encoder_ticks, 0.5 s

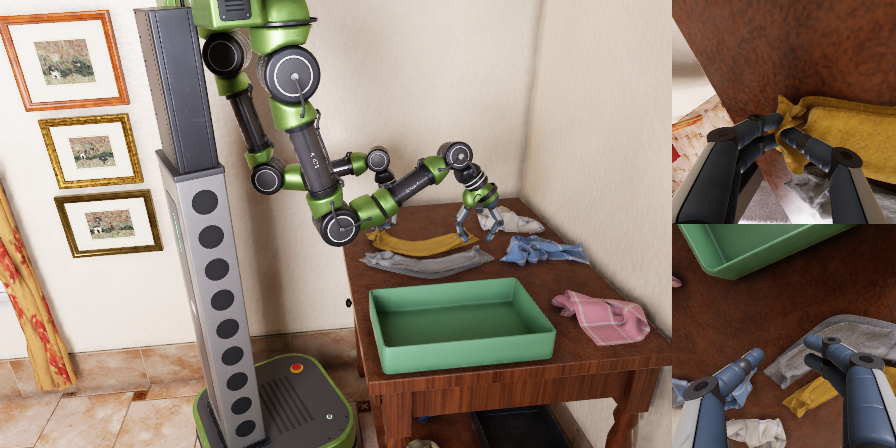R joints 10 7 110 -18 -81 -155, 538 -339 902, 0 0 -100, -78 62 0, 43, tips 0 -31 145, 12 30 147, -12 30 146. L joints -31 6 97 9 -84 155, 440 12 810, -18 28 -94, 52 -79 -33, 0, tips 0 5 140, 12 -9 145, -12 -8 144. Torso joints 629. Base. Camera -327 -1252 1542, 39 81 -43, 89 -46 -5
2166,2132,3297,1844,1126,288,43,0,-31,145,12,30,147,-12,30,146,1699,2118,3155,2146,1089,3809,0,0,5,140,12,-9,145,-12,-8,144,629,0,0,2048

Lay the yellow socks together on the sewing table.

2166,2132,3297,1845,1126,287,43,0,-30,145,12,30,147,-12,30,146,1670,2187,3069,2098,1019,3836,0,0,-14,129,12,10,135,-12,10,135,629,0,0,2048
